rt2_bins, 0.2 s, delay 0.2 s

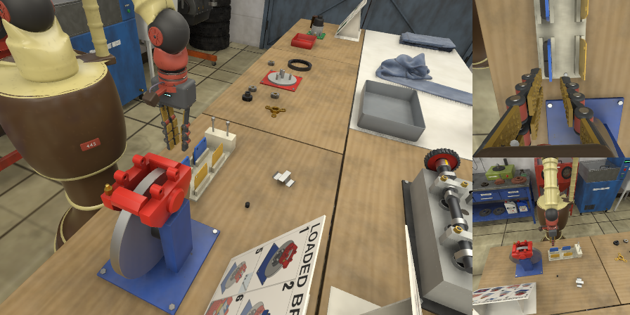R 520 142 163, 0 0 -100, 92 39 0, 24. Base. Camera 1014 -165 605, -51 56 -65, 70 71 7

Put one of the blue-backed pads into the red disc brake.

0 127 130 111 128 127 130 209 128 128 128
